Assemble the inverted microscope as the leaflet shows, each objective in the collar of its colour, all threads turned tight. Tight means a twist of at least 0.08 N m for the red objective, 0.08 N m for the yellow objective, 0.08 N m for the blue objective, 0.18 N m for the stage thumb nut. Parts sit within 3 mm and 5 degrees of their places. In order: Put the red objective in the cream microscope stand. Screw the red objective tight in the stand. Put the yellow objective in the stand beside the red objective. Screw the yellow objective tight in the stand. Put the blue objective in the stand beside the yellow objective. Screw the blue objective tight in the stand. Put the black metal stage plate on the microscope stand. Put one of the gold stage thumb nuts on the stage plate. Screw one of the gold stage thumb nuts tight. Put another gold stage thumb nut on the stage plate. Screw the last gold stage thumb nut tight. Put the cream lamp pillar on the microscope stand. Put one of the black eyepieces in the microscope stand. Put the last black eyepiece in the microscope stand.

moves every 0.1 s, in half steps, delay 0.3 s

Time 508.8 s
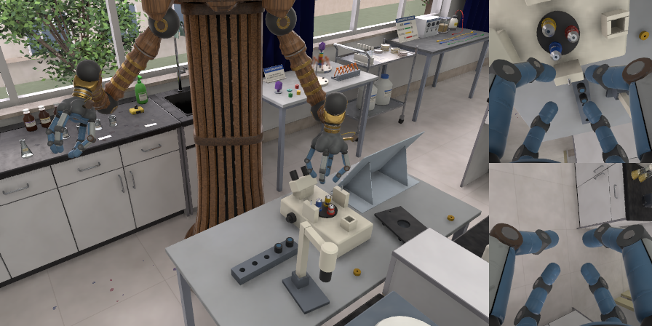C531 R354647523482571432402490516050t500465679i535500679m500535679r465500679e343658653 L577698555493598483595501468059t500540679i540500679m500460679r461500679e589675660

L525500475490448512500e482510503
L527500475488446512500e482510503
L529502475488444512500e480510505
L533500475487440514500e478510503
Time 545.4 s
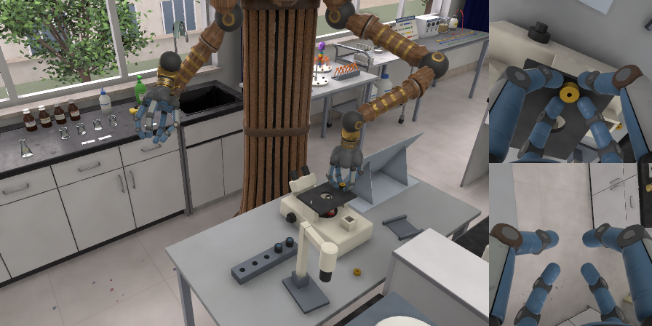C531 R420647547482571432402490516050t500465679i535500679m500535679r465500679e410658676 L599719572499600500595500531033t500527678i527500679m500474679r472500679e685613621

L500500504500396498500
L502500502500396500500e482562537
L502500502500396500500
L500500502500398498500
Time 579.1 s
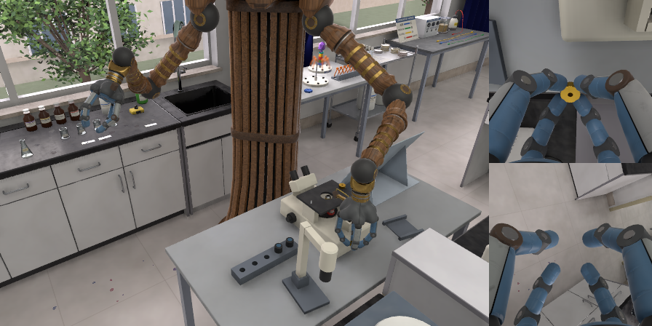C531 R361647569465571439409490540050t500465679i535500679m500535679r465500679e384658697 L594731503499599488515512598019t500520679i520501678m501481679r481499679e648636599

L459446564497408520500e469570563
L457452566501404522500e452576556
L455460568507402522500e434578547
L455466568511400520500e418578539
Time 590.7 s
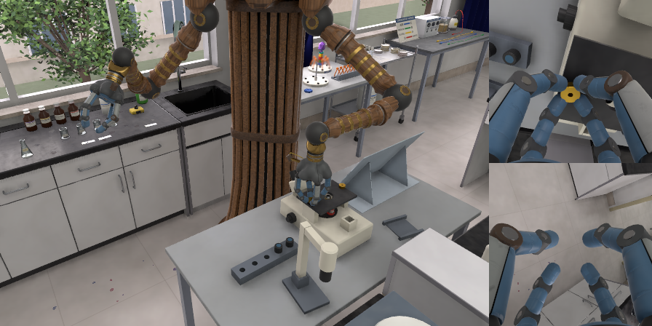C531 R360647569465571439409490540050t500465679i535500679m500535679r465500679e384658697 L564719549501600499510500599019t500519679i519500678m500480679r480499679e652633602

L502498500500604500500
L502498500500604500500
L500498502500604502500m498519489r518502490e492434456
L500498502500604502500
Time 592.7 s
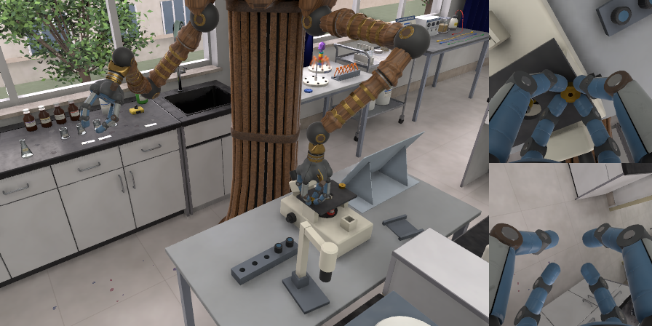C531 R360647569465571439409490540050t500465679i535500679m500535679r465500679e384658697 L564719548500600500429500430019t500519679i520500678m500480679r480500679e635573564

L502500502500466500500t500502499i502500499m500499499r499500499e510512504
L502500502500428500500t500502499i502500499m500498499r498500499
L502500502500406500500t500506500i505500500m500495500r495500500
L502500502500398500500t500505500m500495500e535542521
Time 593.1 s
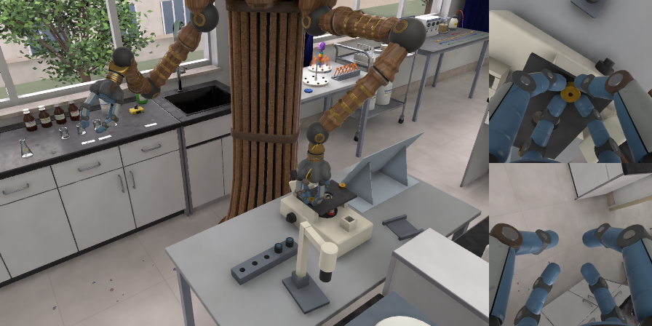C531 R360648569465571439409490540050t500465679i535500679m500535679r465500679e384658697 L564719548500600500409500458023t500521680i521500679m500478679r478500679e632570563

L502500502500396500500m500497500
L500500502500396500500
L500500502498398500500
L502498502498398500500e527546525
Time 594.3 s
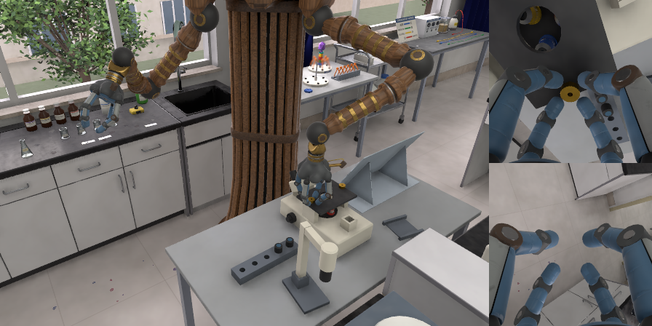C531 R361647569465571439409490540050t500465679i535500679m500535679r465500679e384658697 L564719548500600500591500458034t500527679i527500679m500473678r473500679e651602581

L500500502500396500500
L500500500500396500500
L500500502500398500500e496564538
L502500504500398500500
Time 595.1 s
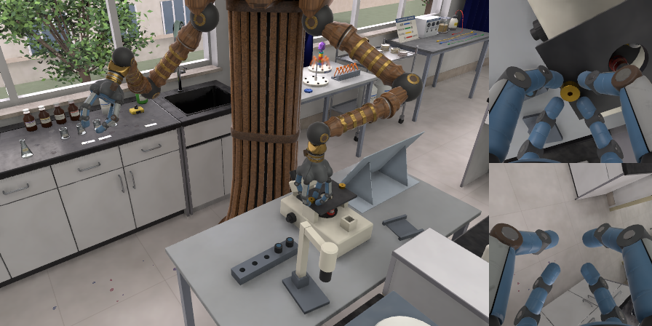C531 R361647569465571439409490540050t500465679i535500679m500535679r465500679e384658697 L564719548499600500551500586034t500527679i527500679m500473678r473500679e654626598

L500500502500396498500e468568541
L500500502500398498500
L500500502498402500500t500497500i498500500m500502500r503500500
L502500502498420500500t500495500i496500500m500504500r505500500e464552537
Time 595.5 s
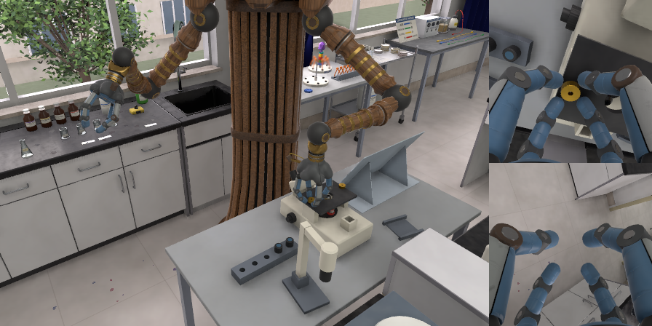C531 R361647569465571439409490540050t500465679i535500679m500535679r465500679e384658697 L564719548499600500475500597034t500527679i527500679m500473678r473500679e650642608

L502498502500442498500t500495500i496500500r505500500
L500500502500470498500t500495500i495500500m500504500r506500500
L500500502t500500499i495500500m500504500r506500499
L502500502498500500500i495500500m500504500r501500499
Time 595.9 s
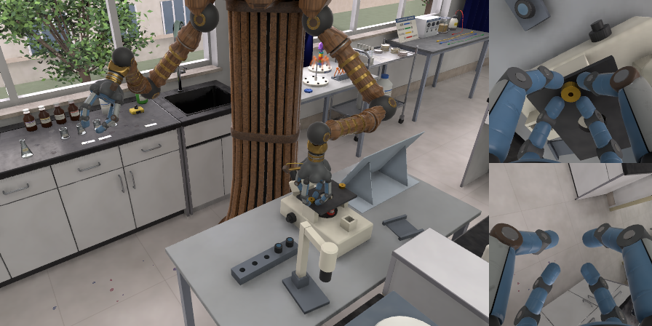C531 R360647569465571439409490540050t500465679i535500679m500535679r465500679e383658697 L564719548499600500417499556030t500524679i525500679m500475679r475500679e642655618

Lt500501500i500500499m500505500
L502500502500500500500t500494498i493500496m500506497r509500496
L500498502500504500500t500490496i487500493m500511493r515500493
L500498502500522500500t500490495i485500492m500512492r516500492
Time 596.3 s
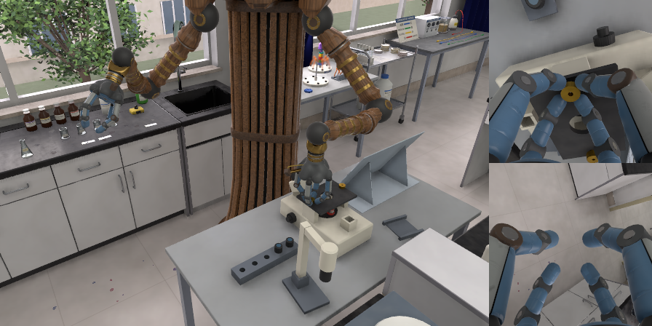C531 R360647569465571439409490540050t500465679i535500679m500535679r465500679e383658697 L564719548500600500410500544024t500523678i521500680m500479679r478500679e640658620

L500498502500546500500i486500493e523466473
L502498500500572500500t500491496i485501493m500513493r516500492
L502498500500594500500t500490495i484501491m500515492r518500491
L502498502500602500500t500489494i482500490m500517490r519500489e536428445
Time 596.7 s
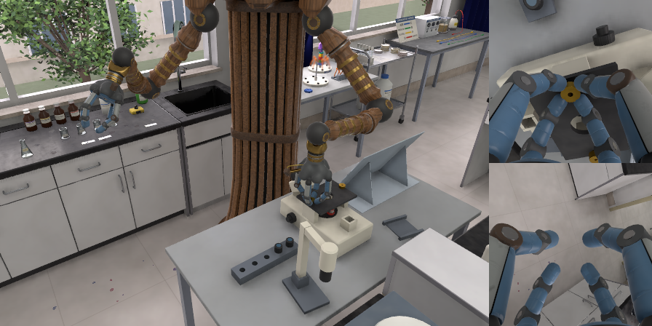C531 R360647569465571439409490540050t500465679i535500679m500535679r465500679e384658697 L564719549500600500416500555020t500520678i520499678m500480678r480500679e642655617

L502498502500604500500t500488493i481500489r520500488
L500498502500604500500t500488494r520501489
L500498502502604502500e518430449
L502498502502604502500
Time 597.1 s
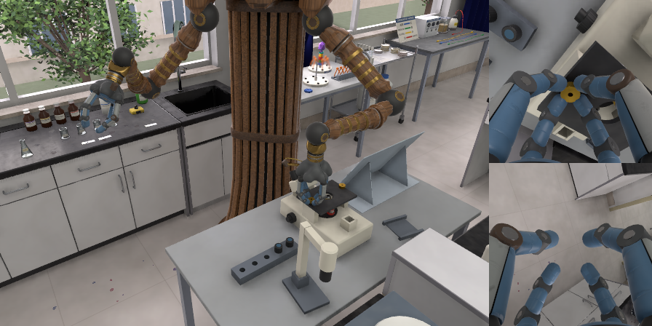C531 R361647569465571439409490540050t500465679i535500679m500535679r465500679e384658697 L564719548501600499462501592020t500520678i520500678m501480678r481499679e648644609

L502498502500602500500
L500498502500602500500e502432452
L500498502500604500500
L502498502500604500500
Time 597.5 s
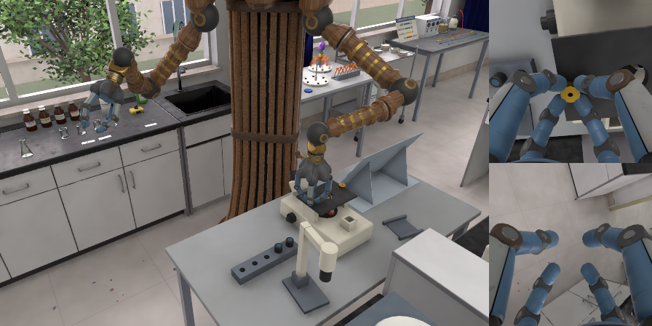C531 R361647569465571439409490540050t500465679i535500679m500535679r465500679e383658697 L564719548500600500548500588020t500520678i520500678m501480678r481499679e654625596

L502498502500604500500
L502498502500604500500e488434455
L502498502500602500500
L502498502502602500500i482499490m499516491
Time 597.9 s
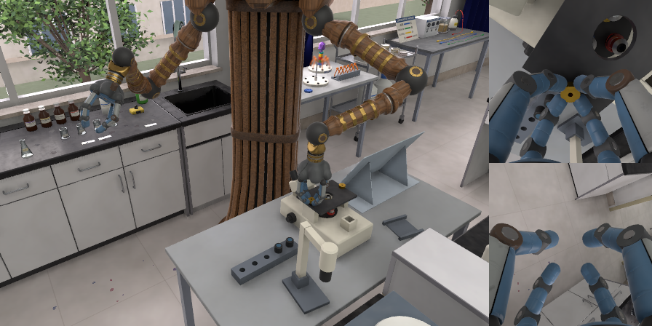C531 R361647569465571439409490540050t500465679i535500679m500535679r465500679e384658697 L564719548500600499593500537020t500520678i520500678m501480678r481499679e653614589

L502498502502604500500
L502498502500604500500
L502498502500604500500i481500489r521500488e471444463
L502498502500604500500
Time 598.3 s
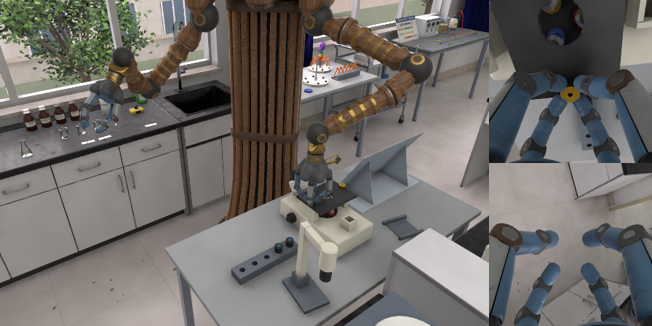C531 R360647569465571439409490540050t500465679i535500679m500535679r465500679e384658697 L564719548500600500588500452020t500520678i520499678m500480678r481499679e650598578

L502498502500604500500
L502496502500602500500
L502496502500602500500e461452468
L502498502500604500500
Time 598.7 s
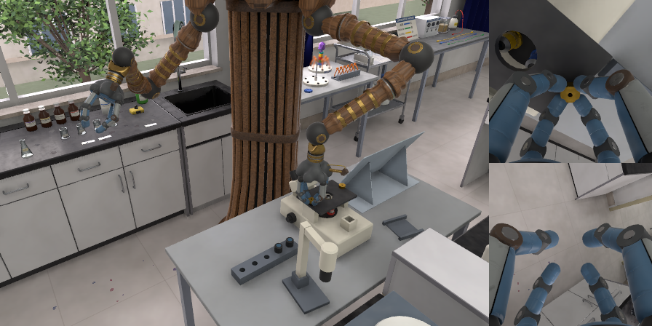C531 R360647569465571439409490540050t500465679i535500679m500535679r465500679e384658697 L564719548500600500536500407020t500519678i520499678m500480678r481499679e645588573

L502498502500604500500
L502496502500604500500e455454472
L502496502500600498500t500491495i486499492m499512493r516500491
L502496502500580498500t500497498i495500497m500504498r506500497
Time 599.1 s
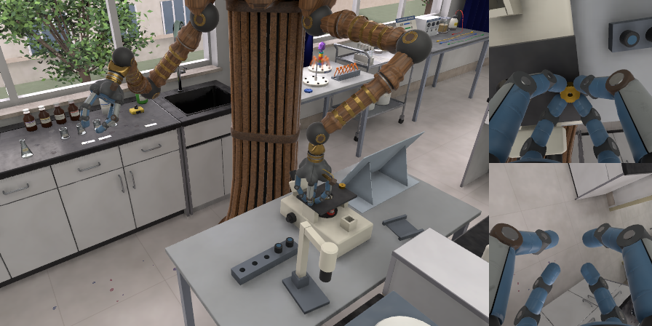C531 R360647569465571439409490540050t500465679i535500679m500535679r465500679e384658697 L563719548500600500451500413020t500520678i520499678m500480678r481499679e637576566

L502496502500554500500t500501500i501500500m500499500r499500500
L502498502500510500500t500501500i501500500m500499500r499500500
L502498502500466500500t500502500i501500500m500499500r499500500
L502498502500428502500i502500499m500498499r498500499
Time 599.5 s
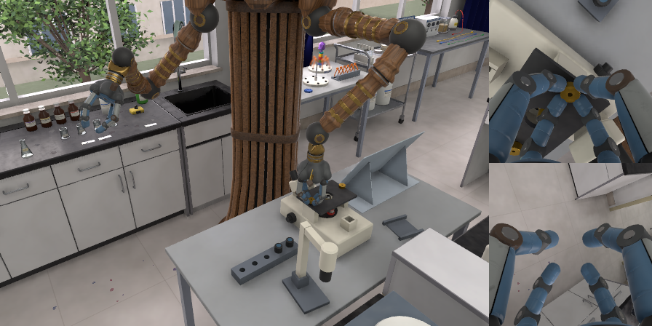C531 R360648569465571439409490540050t500465679i535500679m500535679r465500679e383659697 L563719548500600500407500462022t500520678i521499679m500479678r480499679e629568561

L502500502500406502500t500504500i504500500m500496500r496500500e535540519
L502500502500398500500t500503500m500498500r497500500
L500500502500398500500m500499500r497500500
L500500502500398500500t500501500i501501500m500499500
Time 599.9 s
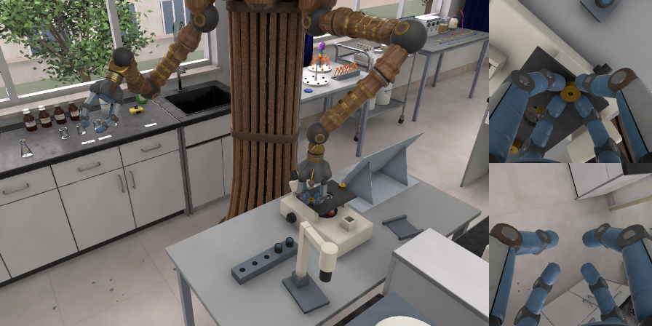C531 R360647569465571439409490540050t500465679i535500679m500535679r465500679e383659697 L563719548500600500419500442025t500522678i522499678m500478678r478499679e633571563

L502500502498398500500t500501500i501501500r498501500e527546523
L502500502498398500500m500498501
L500498502500398500500
L500500502500398500500
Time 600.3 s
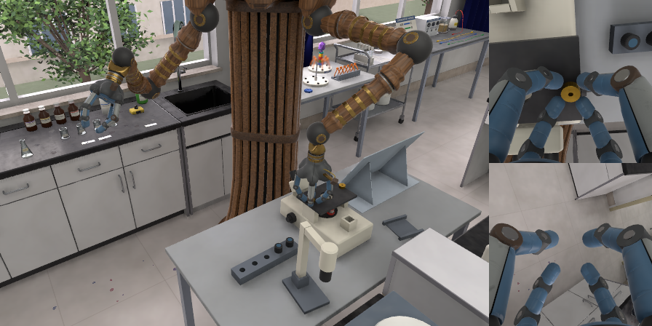C531 R360647569465571439409490540050t500465679i535500679m500535679r465500679e384658697 L564719548500600500483500401030t500525678i526499679m500475678r474499679e641581569

L502500502500398500500e521554529
L502500502500398500500
L500500502500398500500
L500500502500398500500e513556531
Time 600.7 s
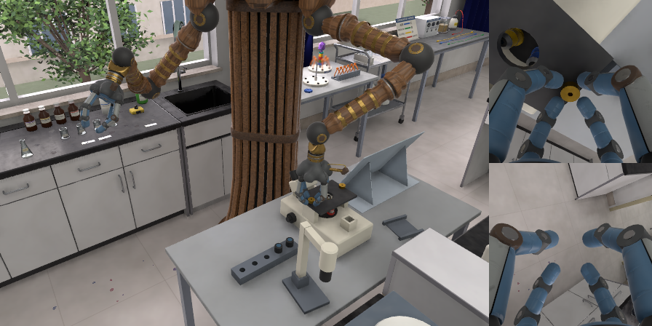C531 R360647569465571439409490540050t500465679i535500679m500535679r465500679e384658697 L564719548500600500557500418033t500526678i526500679m500474679r473500679e648592575

L500498502498398500500
L500498502498398500500
L500500502500398500500e505562536
L502500502500398500500
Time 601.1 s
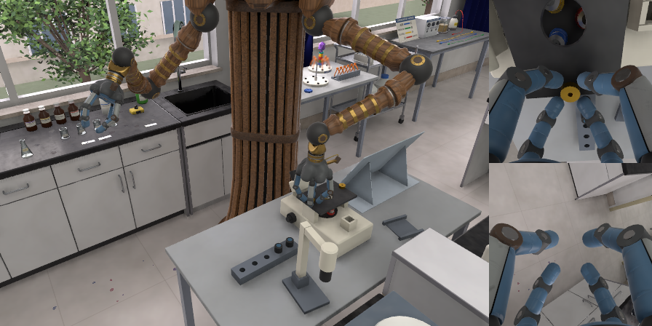C531 R361647569465571439409490540050t500465679i535500679m500535679r465500679e384658697 L564719548500600500598500482033t500526678i526500679m500473679r473500679e652604583

L502500502500398500500
L500500502500398500500e494564538
L500500502500398500500
L500500502500398500500
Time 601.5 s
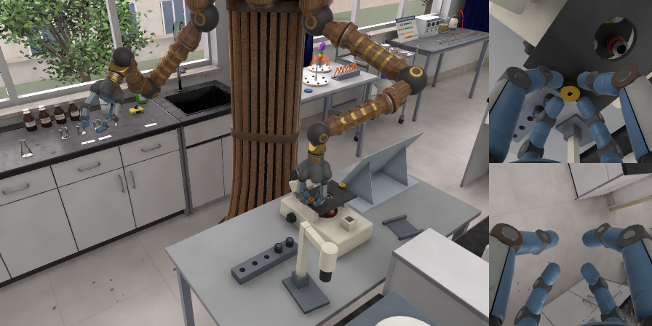C531 R361647569465571439409490540050t500465679i535500679m500535679r465500679e384658697 L564719548500600500582500557033t500526678i526500679m500473679r473500679e654618592

L500500502500398500500e480568543
L500500502498398498500
L500500502498398498500e470566543
L500500502500398500500
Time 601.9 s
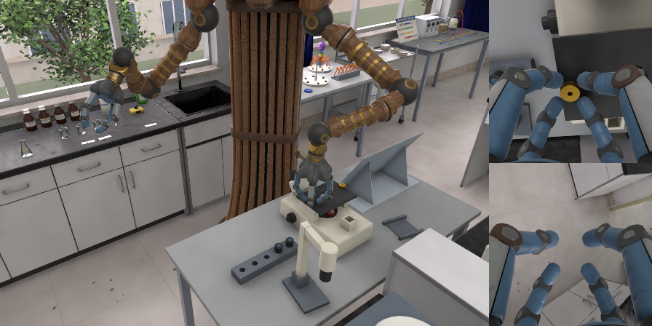C531 R361647569465571439409490540050t500465679i535500679m500535679r465500679e383658697 L564719548499600500518500598033t500526678i526500679m500473679r473500679e653633602

L502498502500400500500t500498500i497500500m500503500r503500500e462566543
L502500502500418498500t500496500i495500500m500505500r505500500
L500500502498444498500t500496500i495500500m500505500r505500500
L500500502498470500500t500496501i495500500m500506500r506500500
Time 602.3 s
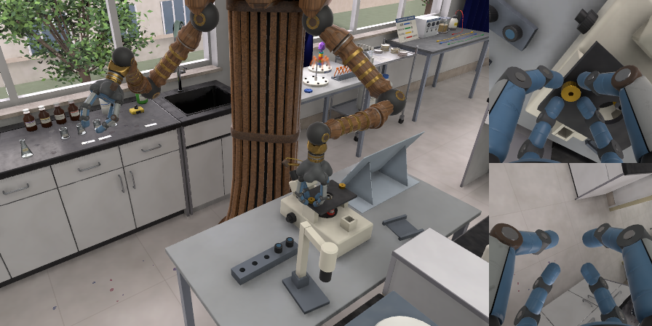C531 R360647569465571439409490540050t500465679i535500679m500535679r465500679e384658697 L564719548499600500444499583033t500526678i526500679m500473679r473500679e647648612

Lt500496500i495500500m500506500r506500500
Lt500499499i499500499m500502499r502500499
Lt500495497i492500496m500508495r509500495
L502500502500504500500t500490494i485500491m500515491r516500491
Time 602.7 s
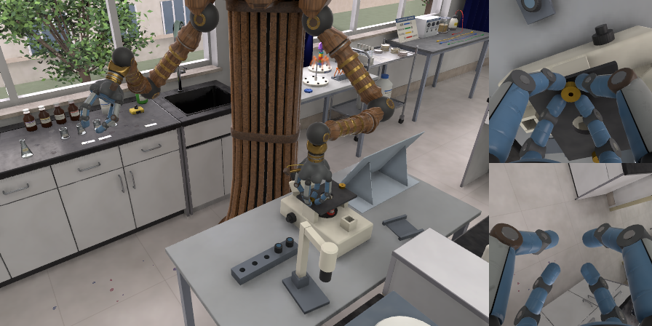C531 R360647569465571439409490540050t500465679i535500679m500535679r465500679e383658697 L564719548499600500413500549024t500522679i521500679m500479680r478500680e641657619

L502498502500522500500t500487493i480500489m500520489r520500489
L500498502500546500500i481500489r519500489e521464469
L500496502500572500500
L502496502500592500500m499518490
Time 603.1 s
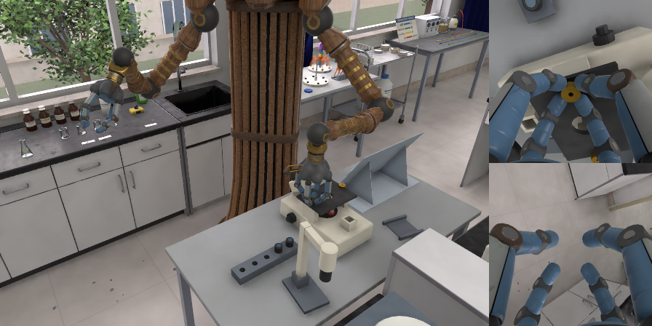C531 R360647569465571439409490540050t500465679i535500679m500535679r465500679e384658697 L564719548500600500414500552021t500521678i520500678m501480679r480500679e642656618

L502496502500602500500e532430447
L502496502500602500500
L502496502500602500500e522428447
L502496502500602500500
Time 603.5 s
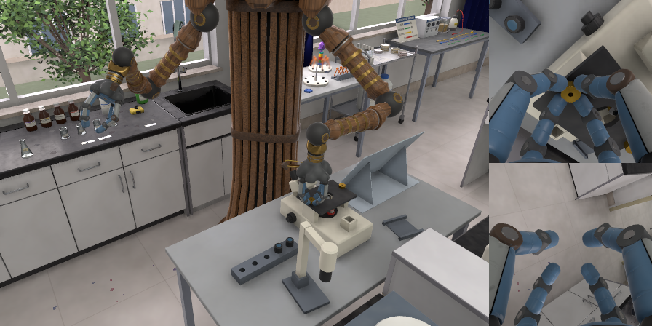C531 R361647569465571439409490540050t500465679i535500679m500535679r465500679e384658697 L564719548500600500448500586020t500520678i520500678m501481679r480500679e647647611

L502496502500602500500
L502496502502602500500e508430452
L502496502502602500500
L502496502500602500500
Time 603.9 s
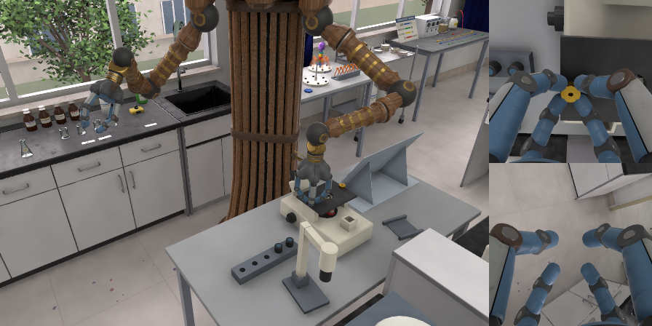C531 R360647569465571439409490540050t500465679i535500679m500535679r465500679e384658697 L564719548500600499533501594020t500520678i520500678m501481679r480499679e653628598

L502496502500602500500i482499490m498518490r518502490e496434456
L502496502500602500500
L502496502500602500500
L502496502500602500500
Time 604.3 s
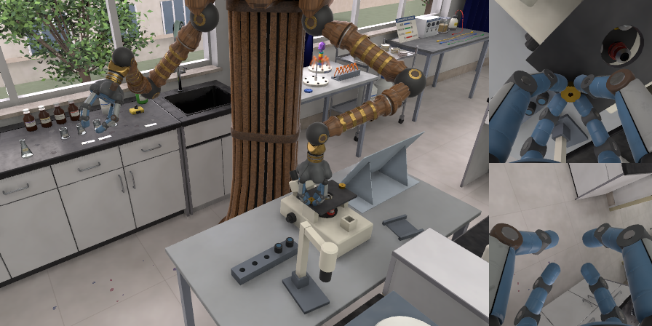C531 R360647569465571439409490540050t500465679i535500679m500535679r465500679e384658697 L563719548500600500585500552020t500520678i520500678m501481679r480499679e654617591

L502496500500604500500e478438457
L502496500500604500500
L502496500500602500500
L502496500500602500500
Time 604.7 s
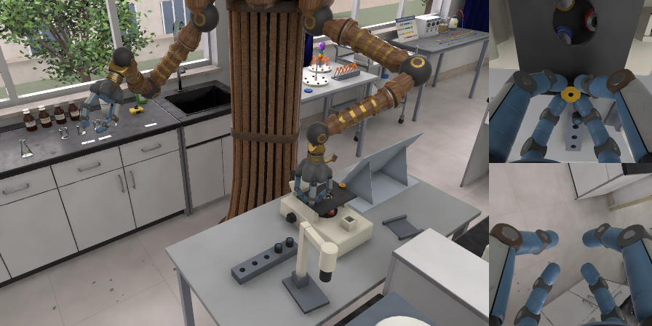C531 R360647569465571439409490540050t500465679i535500679m500535679r465500679e384658697 L563719549500600499597500477020t500520678i520500678m500480679r480500679e652604582

L502496500500602500500e469444465
L502496500500602500500
L502496500500602500500
L502496500498602500500
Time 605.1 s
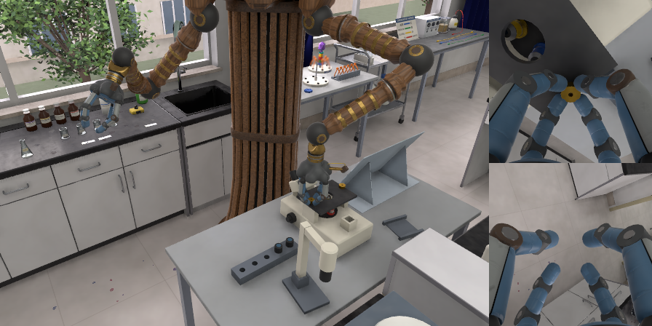C531 R361647569465571439409490540050t500465679i535500679m500535679r465500679e384658697 L564719549500600500544500410020t500520678i520500678m500481679r480500679e645588573

L502496500498602500500e461450470
L500496502500602500500
L500496502500602500500
L500496500500600500500t500491496i486499493m499514493r515501492
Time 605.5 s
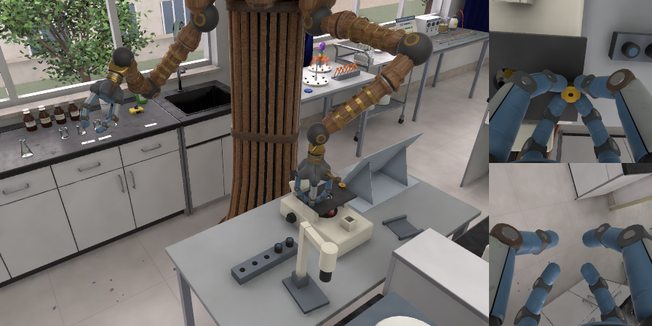C531 R360647569465571439409490540050t500465679i535500679m500535679r465500679e384658697 L564719549500600500468500405020t500520678i519500678m500481679r480500679e638578567

L500496502500582500500t500497499i495500498m500505498r505500498
L500496502500554500500t500501500i501500500m500499500r499500500
L500496502500508500500
L502498502500464500500t500502499i501500499m500499499r499500499e525530513
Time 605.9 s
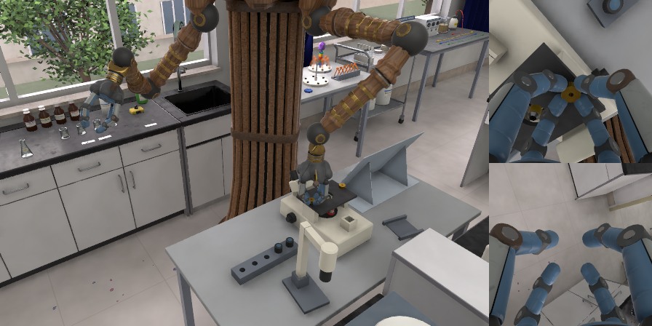C531 R361647569465571439409490540050t500465679i535500679m500535679r465500679e384658697 L564719548500600500412500452020t500520678i520500678m500480679r480500679e630569562

L502498502500432500500t500503499i502500499m500499499r498500499e551554526
L502500502500412500500t500504500i504500500m500497499r496500500
L502500502498402500500t500502500
L500500502498398500500m500497500r497500500
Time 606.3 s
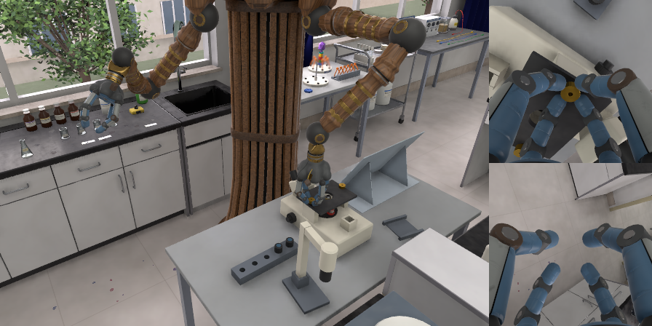C531 R360648569465571439409490540050t500465679i535500679m500535679r465500679e384658697 L564719548500600500411500455024t500522678i521500679m500478679r478500679e632571563

L500500502500398500500t500501501i502500500
L500500502500398500500
L502500502498398500500m500499500
L502500502498398500500e523552529
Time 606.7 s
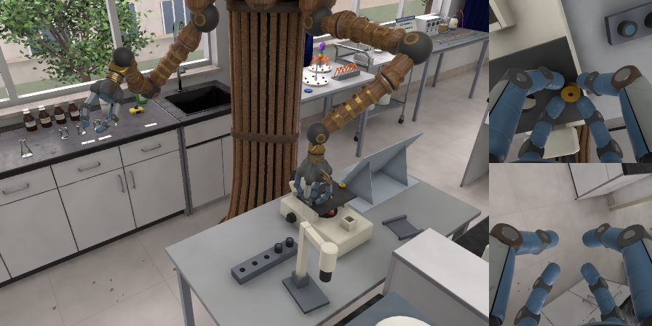C531 R361647569465571439409490540050t500465679i535500679m500535679r465500679e383658697 L564719548500600500463500407030t500525678i525500679m500475678r474500679e642582569

L500498502500398500500
L500498502500398500500
L502500504500400500500
L502500502500400500500e513556533
